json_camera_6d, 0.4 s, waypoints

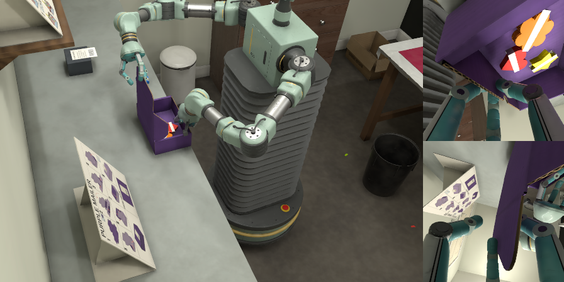R -281 -233 1803, 22 96 -15, 97 -22 3, 39, tips 0 -27 147, 23 15 147, -24 12 147. L -112 -84 1952, -25 26 93, -92 24 -31, 3, tips 0 12 147, 7 -4 147, -6 -4 147. Base. Camera 2269, 6 -69 -72
{"right": {"position": [-0.281, -0.233, 1.803], "rotation": [0.003, 0.152, 0.988, 0.975, -0.222, 0.032], "gripper": 0.039, "thumb": [0.000, -0.027, 0.147], "index": [0.023, 0.015, 0.147], "middle": [-0.024, 0.012, 0.147]}, "left": {"position": [-0.112, -0.084, 1.952], "rotation": [0.305, 0.935, -0.181, -0.920, 0.240, -0.310], "gripper": 0.003, "thumb": [0.000, 0.012, 0.147], "index": [0.007, -0.004, 0.147], "middle": [-0.006, -0.004, 0.147]}, "base": [0.000, 0.000, 0.000]}

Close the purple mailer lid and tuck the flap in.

{"right": {"position": [-0.270, -0.235, 1.808], "rotation": [-0.348, 0.269, 0.898, 0.933, 0.010, 0.359], "gripper": 0.038, "thumb": [0.000, -0.027, 0.147], "index": [0.023, 0.013, 0.146], "middle": [-0.023, 0.014, 0.147]}, "left": {"position": [-0.112, -0.085, 1.953], "rotation": [0.307, 0.934, -0.181, -0.919, 0.241, -0.312], "gripper": 0.007, "thumb": [0.000, -0.005, 0.138], "index": [-0.013, 0.008, 0.131], "middle": [0.013, 0.007, 0.132]}, "base": [0.000, 0.000, 0.000]}
